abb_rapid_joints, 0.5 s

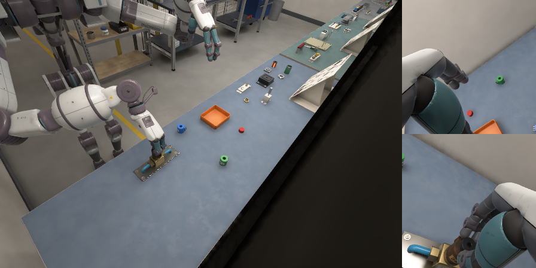R joints 77 19 -67 97 28 -93 68, 751 67 126, -1 0 -100, 100 -8 -1, 20, tips 22 36 153, 34 77 155, 9 77 155. L joints 72 56 -18 115 61 -105 32, 649 381 424, 0 0 -100, -100 0 0, 119, tips 21 14 152, 30 -130 154, 6 -130 154. Torso joints 519. Camera 1213 -183 804, -43 50 -75, 68 73 9
T_ROB_R: MoveAbsJ [77.5,18.8,-66.6,97.3,27.9,-92.7,68.1], vmax, fine, tool0;
T_ROB_R: g_MoveTo 20.3;
T_ROB_R: Set_thumb [21.6,36.1,153.4];
T_ROB_R: Set_index [33.6,76.5,154.7];
T_ROB_R: Set_middle [9.0,77.0,154.9];
T_ROB_L: MoveAbsJ [71.5,55.7,-17.7,115.0,60.9,-105.3,31.6], vmax, fine, tool0;
T_ROB_L: g_MoveTo 119.0;
T_ROB_L: Set_thumb [21.4,13.5,151.9];
T_ROB_L: Set_index [30.0,-129.6,153.6];
T_ROB_L: Set_middle [5.8,-130.1,154.5];
Set_torso [519.1];

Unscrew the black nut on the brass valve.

T_ROB_R: MoveAbsJ [78.8,24.8,-67.0,97.3,42.6,-73.2,38.7], vmax, fine, tool0;
T_ROB_R: g_MoveTo 2.9;
T_ROB_R: Set_thumb [22.7,47.7,150.2];
T_ROB_R: Set_index [32.9,70.2,153.1];
T_ROB_R: Set_middle [9.0,70.7,151.8];
T_ROB_L: MoveAbsJ [71.6,55.7,-17.8,115.0,60.8,-105.3,31.5], vmax, fine, tool0;
